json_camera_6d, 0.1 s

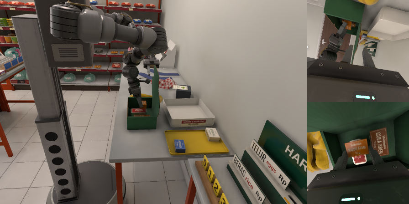R -78 4 1148, 26 84 47, 9 46 -88, 61. L -9 -193 1263, 6 84 -54, 99 0 11, 30. Base. Camera 635, 5 -88 -47
{"right": {"position": [-0.078, 0.004, 1.148], "rotation": [0.962, -0.270, -0.038, 0.095, 0.463, -0.881], "gripper": 0.061}, "left": {"position": [-0.009, -0.193, 1.263], "rotation": [-0.095, 0.542, 0.835, 0.994, 0.001, 0.113], "gripper": 0.030}, "base": [0.000, 0.000, 0.000]}

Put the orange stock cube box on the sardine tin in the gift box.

{"right": {"position": [-0.074, 0.025, 1.166], "rotation": [0.961, -0.273, -0.036, 0.100, 0.470, -0.877], "gripper": 0.058}, "left": {"position": [-0.009, -0.193, 1.263], "rotation": [-0.095, 0.542, 0.835, 0.994, 0.001, 0.113], "gripper": 0.030}, "base": [0.000, 0.000, 0.000]}
